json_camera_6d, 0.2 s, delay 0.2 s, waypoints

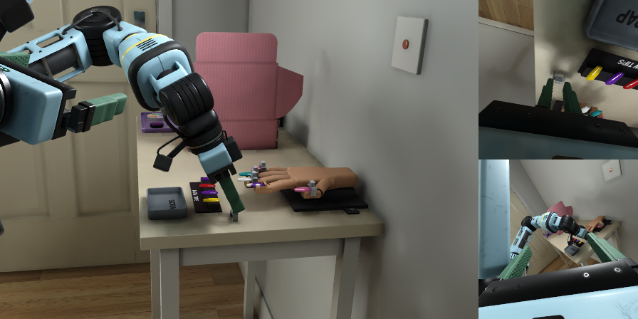R -182 -81 538, 26 -23 94, 91 39 -16, 110. L -7 77 917, 39 84 37, -19 -32 93, 20. Camera 399, 4 -95 -32
{"right": {"position": [-0.182, -0.081, 0.538], "rotation": [0.328, -0.892, -0.312, 0.908, 0.389, -0.157], "gripper": 0.110}, "left": {"position": [-0.007, 0.077, 0.917], "rotation": [-0.902, 0.430, -0.040, -0.194, -0.320, 0.927], "gripper": 0.020}}

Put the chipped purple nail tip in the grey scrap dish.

{"right": {"position": [-0.183, -0.081, 0.538], "rotation": [0.328, -0.892, -0.312, 0.908, 0.389, -0.157], "gripper": 0.110}, "left": {"position": [-0.010, 0.053, 0.934], "rotation": [-0.901, 0.432, -0.040, -0.194, -0.319, 0.928], "gripper": 0.015}}
